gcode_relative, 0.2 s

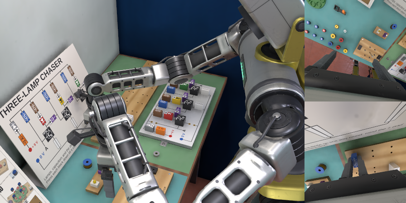R 546 -142 798, 0 0 -100, -25 -97 0, 15. L 408 206 1006, 0 0 -100, 0 -100 0, 110. Base. Camera 256 757 1704, 8 -77 -64, -99 -12 1

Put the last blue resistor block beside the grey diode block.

T1 G91 G1 X-0.2 Y-0.8 Z17.5 A0.0 B0.0 C0.0 S0.0
